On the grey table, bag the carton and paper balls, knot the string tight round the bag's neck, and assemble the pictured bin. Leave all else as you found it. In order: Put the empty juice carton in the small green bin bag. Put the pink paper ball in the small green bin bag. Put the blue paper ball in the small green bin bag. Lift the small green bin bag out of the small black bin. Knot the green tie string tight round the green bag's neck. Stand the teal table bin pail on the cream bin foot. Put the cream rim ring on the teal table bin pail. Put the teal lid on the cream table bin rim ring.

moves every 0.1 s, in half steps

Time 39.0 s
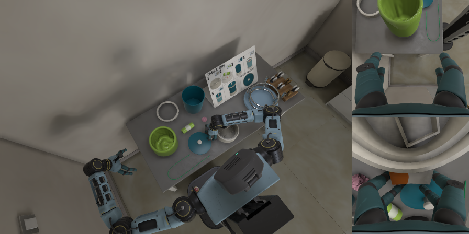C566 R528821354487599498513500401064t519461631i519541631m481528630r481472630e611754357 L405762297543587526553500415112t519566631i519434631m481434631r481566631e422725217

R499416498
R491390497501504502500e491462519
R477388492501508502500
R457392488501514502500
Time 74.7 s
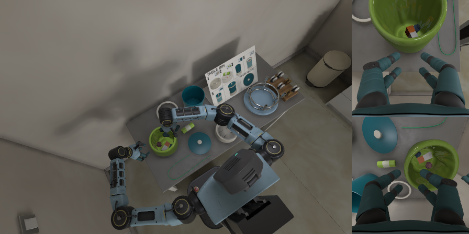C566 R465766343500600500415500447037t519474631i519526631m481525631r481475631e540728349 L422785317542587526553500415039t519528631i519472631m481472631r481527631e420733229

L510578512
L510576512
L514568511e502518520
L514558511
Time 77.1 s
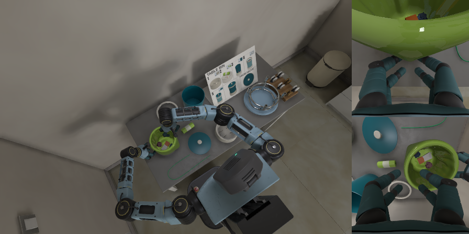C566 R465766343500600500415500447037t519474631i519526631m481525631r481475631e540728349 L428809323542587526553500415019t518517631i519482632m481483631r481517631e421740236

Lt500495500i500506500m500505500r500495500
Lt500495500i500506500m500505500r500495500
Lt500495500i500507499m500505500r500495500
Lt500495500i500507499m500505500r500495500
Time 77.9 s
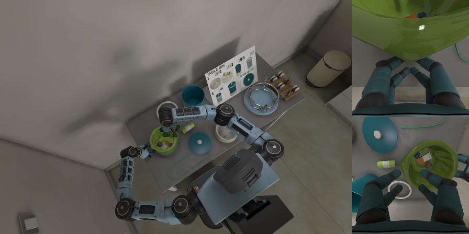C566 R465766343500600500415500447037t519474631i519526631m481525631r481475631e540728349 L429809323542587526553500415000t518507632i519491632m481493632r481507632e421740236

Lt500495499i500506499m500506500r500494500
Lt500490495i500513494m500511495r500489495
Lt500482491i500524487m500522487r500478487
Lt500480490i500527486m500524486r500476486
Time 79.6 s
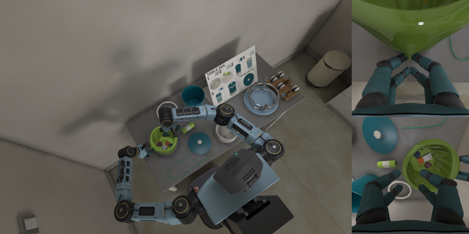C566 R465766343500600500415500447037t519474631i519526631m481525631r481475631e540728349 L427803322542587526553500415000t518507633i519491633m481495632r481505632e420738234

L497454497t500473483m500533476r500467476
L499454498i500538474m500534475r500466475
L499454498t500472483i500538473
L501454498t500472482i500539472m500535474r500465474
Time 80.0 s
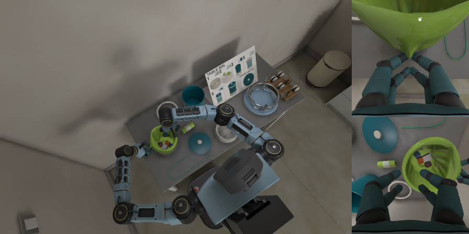C566 R465766343500600500415500447037t519474631i519526631m481525631r481475631e540728349 L426795322542587527553500415000t518507633i519491633m481495632r481505632e420736233

L504454499t500471482i500540471m500535473r500464473
L504452501t500471481m500536472r500464472
L504454501i500541469m500537471r500463471
L509454503t500470480
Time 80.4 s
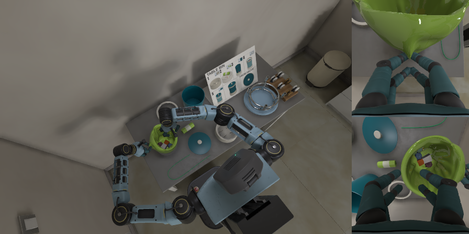C566 R465766343500600500415500447037t519474631i519526631m481525631r481475631e540728349 L427787322542587526553500415000t518506633i519491633m481495632r481505632e420734232

L514456506t500468478i500544464m500540466r500460466
L519458509t500467477i500545463r500460465
L519462509e498490509
L514472506e498492509
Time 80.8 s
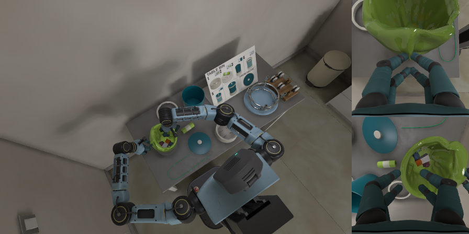C566 R465766343500600500415500447037t519474631i519526631m481525631r481475631e540728349 L429781323542587526553500415000t518506633i519491633m481495632r481504632e419732233

Le499494504
L506494500501500498500
hold
hold
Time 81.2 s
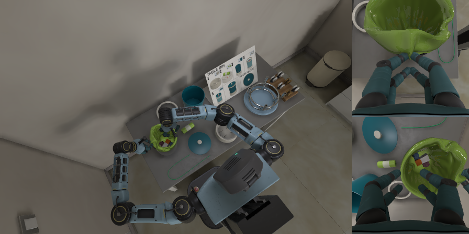C566 R465766343500600500415500447037t519474631i519526631m481525631r481475631e540728349 L430779324542587527553500415000t518506633i519491633m481495632r481504632e419731233

hold
hold
hold
hold
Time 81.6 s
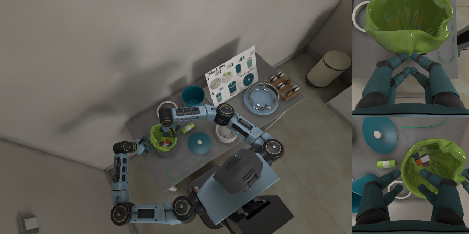C566 R465766343500600500415500447037t519474631i519526631m481525631r481475631e540728349 L430779324543586527553500415000t518506633i519491633m481495632r481504632e419731233

hold
hold
hold
hold
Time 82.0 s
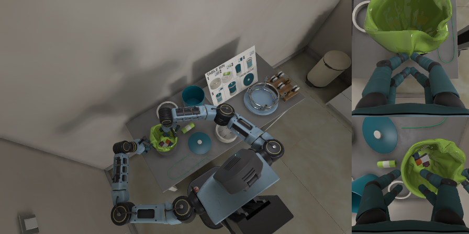C566 R465766343500600500415500447037t519474631i519526631m481525631r481475631e540728349 L430779324543586527553500415000t518506633i519491633m481495632r481504632e419731233

hold
R509516508
R513534515
R516546520 L502498499
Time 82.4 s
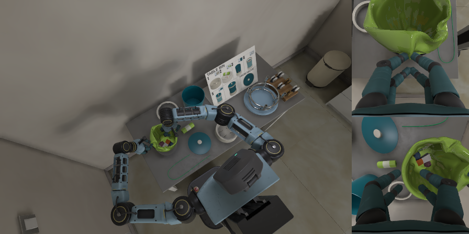C566 R466770345500600500415500447037t519474631i519526631m481525631r481475631e541729350 L430779324543586527553500415000t518506633i519491633m481495632r481504632e419731233

R516548518501500502500
R512546513
R508542506
R505540503
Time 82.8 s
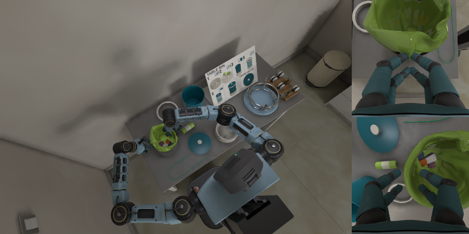C566 R468777347500600500415500447037t519474631i519526631m481525631r481475631e544734352 L430779324543586527553500415000t518506633i519491633m481495632r481504632e419731233

R502536501
R502524499
hold
R504502499
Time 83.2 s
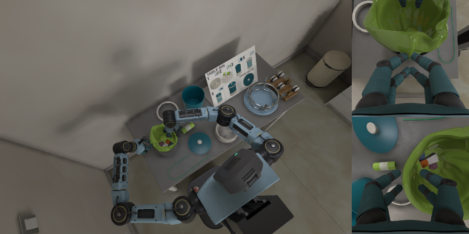C566 R468782347500600500415500447037t519474631i519526631m481525631r481475631e544736352 L430779324543586527553500415000t518506633i519491633m481495632r481504632e419731233

hold
hold
Rt500504501i500494500m500496501r500504501
hold
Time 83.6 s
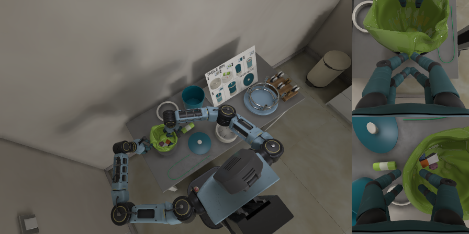C566 R468782347500600500415500447032t519476631i519524631m481524631r481476631e544736352 L430779324543586527553500415000t518506633i519491633m481495632r481504632e419731233

Rt500505500i500494500m500496500r500504500
Rt500506500i500494500m500495500r500505500
Rt500506500i500494500m500495500r500506500
Rt500506500i500494500m500495500
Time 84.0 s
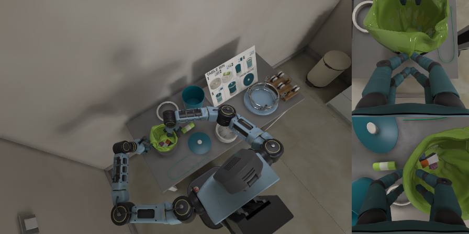C566 R468782347500600500415500447019t519482631i519517631m481519631r481482631e544736352 L430779324543586527553500415000t518506633i519491633m481495632r481504632e419731233

Rt500506500i500494500m500495500r500505500
Rt500506500i500494500m500495500r500505500
Rt500506500i500494500m500495500r500505500
Rt500506500i500494500m500495500r500505500
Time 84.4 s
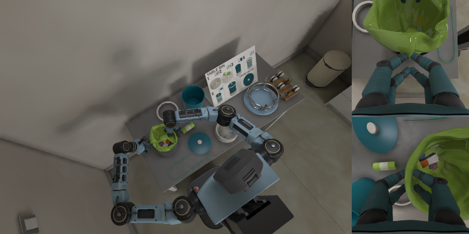C566 R468782347500600500415500447005t519490631i519510631m481513631r481487631e544736352 L430779324543586527553500415000t518506633i519491633m481495632r481504632e419731233

Rt500506500i500494500m500495500r500505500
Rt500506500i500494500m500495500r500505500
Rt500506500i500494500m500495500r500505500
Rt500508499i500492499m500495500r500505500
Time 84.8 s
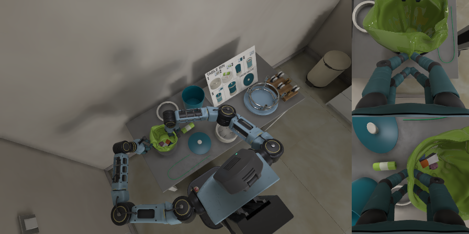C566 R468782347500600500415500447000t519493633i519509633m481509631r481492631e544736352 L430779324543586527553500415000t518506633i519491633m481495632r481504632e419731233

Rt500503498i500496498m500494500r500506500
Rm500493499r500507499
Rm500492499r500508499
Rt500511496i500485494m500488494r500512494
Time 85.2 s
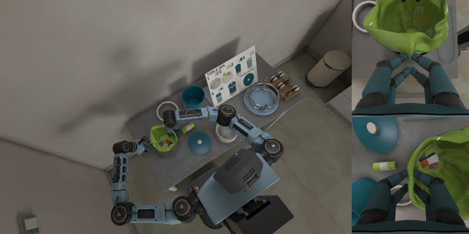C566 R468782348500600500415500447000t519492632i519508633m481508633r481492633e544736352 L430779324543586527553500415000t518506633i519491633m481495632r481504632e419731233

Rt500522489i500470483m500472482r500528482
Rt500531481i500459469m500460468r500540468
Rt500533478i500456464m500458465r500542465
hold
Rr500542465
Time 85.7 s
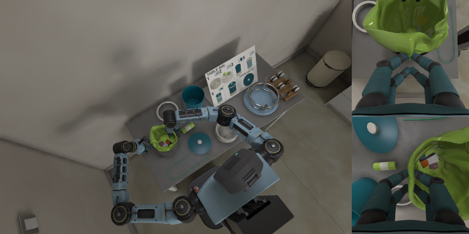C566 R468782348500600500415500447000t519493633i519508633m481508633r481493633e544736352 L430779324543586527553500415000t518506633i519491633m481495632r481504632e419731233

hold
hold
R502478499 L504478499
R504456499 L504458501
R504438501 L504442501
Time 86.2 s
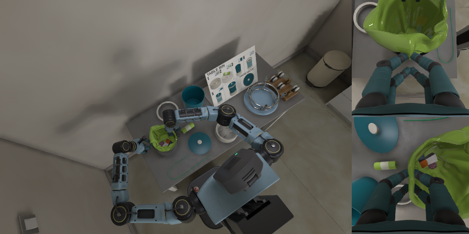C566 R468779348500600500415500447000t519493633i519508633m481508633r481493633e544735352 L430776324543586527553500415000t518506633i519491633m481495632r481504632e419731233

R506434500 L504438499498500501500
R509436502 L501438498
R511438503e497464503 L497438497
R512440505e501464504 L492440494
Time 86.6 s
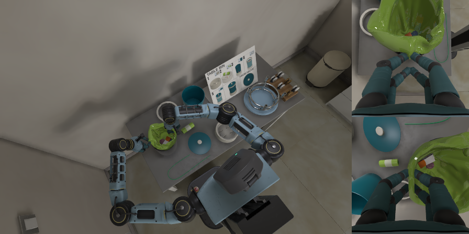C566 R468770348499600500415500447000t519493633i519508633m481508633r481493633e544730352 L430767324542587526553500415000t518506633i519491633m481495632r481504632e419728234

R514442506e502458506 L486440489
R517442508 L483440486
R517444508e508450506 L481440487e501492504
R517444508e510444505 L481440487e498484507
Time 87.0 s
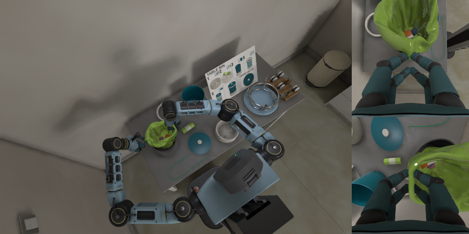C566 R471758349499600500415500447000t519493633i519508633m481508633r481493633e545723354 L426755322543587526553500415000t518506633i519491633m481495632r481504632e419726234

R517448508499500498500e509446502 L481444487e498482507
R514462504e508464500 L489460491e499484504
hold
R504494501 L501492498
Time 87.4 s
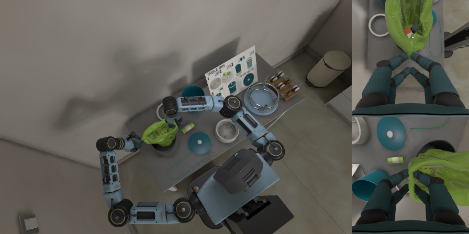C566 R473751350500600500415500447000t519493633i519508633m481508633r481493633e547715354 L424748320543587526553500415000t518506633i519491633m481495632r481504632e419723235

hold
hold
hold
hold
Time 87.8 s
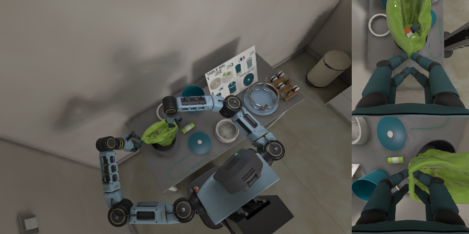C566 R473751350500600500415500447000t519493633i519508633m481508633r481493633e547715354 L424748320543587526553499415000t518506633i519491633m481495632r481504632e419723235

hold
hold
hold
Rt500531480i500458467m500460468r500540468
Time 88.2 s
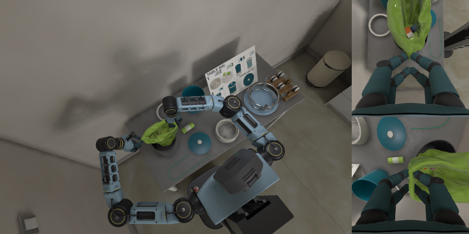C566 R473751350500600500415500447000t519493633i519508633m481508633r481493633e547715354 L424748320543587526553500415000t518506633i519491633m481495632r481504632e419723235

Rt500518488i500472481m500474481r500526481
Rt500499496i500496495m500497495r500502495
Rt500489498i500509498m500510498r500489498
Rt500489500i500512500m500511500r500488500
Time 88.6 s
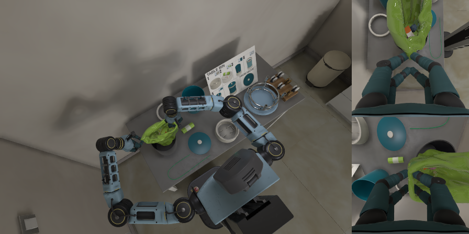C566 R473751350500600500415500447000t519491630i519507631m481508630r481492630e547715354 L424748320543587526553500415000t518506633i519491633m481495632r481504632e419723235

Rt500490501i500512501m500512501r500488501
Rt500497501i500506501m500505501r500495501
Ri500501500m500501500
hold
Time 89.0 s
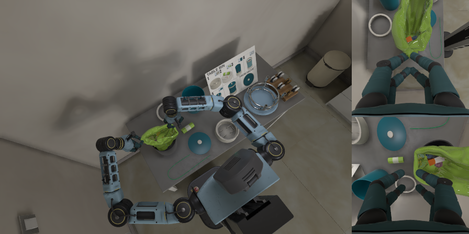C566 R473751350500600500415500447021t519481631i519519631m481519631r481481631e547715354 L424748320543587526553500415000t518506633i519491633m481495632r481504632e419723235

Rr500501500
hold
hold
hold
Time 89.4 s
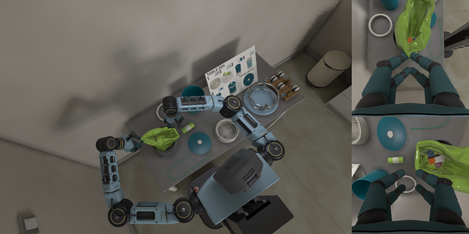C566 R473751350500600500415500447020t519482631i519518631m481519631r481482631e547715354 L424748320543587526553500415000t518506633i519491633m481495632r481504632e419723235

hold
R517482508494510508500t500491500i500509500m500509500r500491500 L507496502
R529466514488520516500t500479500i500521500m500521500r500479500 L509492503
R537464520483528522500t500469500i500532500m500531500r500468500 L512490505501500502500
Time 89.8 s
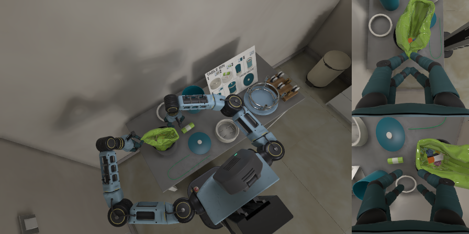C566 R474749351496600497413496451037t519473632i519526631m481526631r481475631e550716357 L424747320543587526553499415000t518506633i519491633m481495632r481504632e419723235

R537474520480532523500t500464500i500537500m500537500r500462500 L514488506
R532488518475532522500t500473499i500530499m500531499r500470499 L514490506
R528500517473532521500t500483499i500519499r500481499 L512492505
R527506515472532519500t500493499m500509499 L509494502
